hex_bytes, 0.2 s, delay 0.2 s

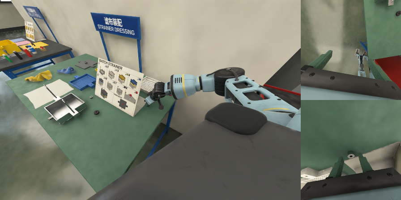R -11 554 503, -31 90 32, -72 0 -69, 45. L -509 205 11, 0 100 0, 85 0 52, 110. Base. Head -32 46. Camera 582, 0 72 70, 100 0 0

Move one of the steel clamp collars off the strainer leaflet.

80E80A82C800800800970800800800800800800000800800800800800
